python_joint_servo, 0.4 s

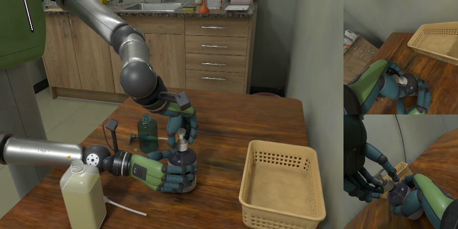R joints 16 -1 -31 69 -24 -4 114, 627 79 828, 42 88 -21, 90 -43 0, 61, tips 18 7 124, 22 82 126, 5 83 125, -12 85 121, -27 82 109. L joints 61 0 -63 56 20 -115 121, 625 74 888, 1 0 -100, -16 -99 0, 38, tips 15 -20 125, 21 -73 126, 4 -72 126, -13 -73 122, -27 -80 111. Camera 962 -449 1293, -51 73 -46, 83 56 -4
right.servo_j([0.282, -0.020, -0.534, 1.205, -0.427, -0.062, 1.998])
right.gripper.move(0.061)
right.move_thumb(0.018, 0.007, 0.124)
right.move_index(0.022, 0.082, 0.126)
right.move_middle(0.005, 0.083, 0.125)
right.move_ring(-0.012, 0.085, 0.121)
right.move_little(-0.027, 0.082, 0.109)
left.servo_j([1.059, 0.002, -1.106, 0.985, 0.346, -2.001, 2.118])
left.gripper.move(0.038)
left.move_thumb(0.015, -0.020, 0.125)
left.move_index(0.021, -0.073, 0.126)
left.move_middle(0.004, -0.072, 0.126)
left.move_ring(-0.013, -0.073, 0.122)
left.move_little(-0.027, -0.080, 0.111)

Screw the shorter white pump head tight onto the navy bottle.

right.servo_j([0.283, -0.018, -0.538, 1.200, -0.421, -0.066, 2.003])
right.gripper.move(0.046)
right.move_thumb(0.018, 0.045, 0.117)
right.move_index(0.021, 0.061, 0.122)
right.move_middle(0.004, 0.070, 0.123)
right.move_ring(-0.012, 0.080, 0.121)
right.move_little(-0.027, 0.079, 0.109)
left.servo_j([1.057, 0.005, -1.105, 0.991, 0.346, -2.003, 2.118])
left.gripper.move(0.008)
left.move_thumb(0.015, -0.028, 0.124)
left.move_index(0.021, -0.064, 0.125)
left.move_middle(0.004, -0.064, 0.125)
left.move_ring(-0.013, -0.061, 0.122)
left.move_little(-0.027, -0.067, 0.110)
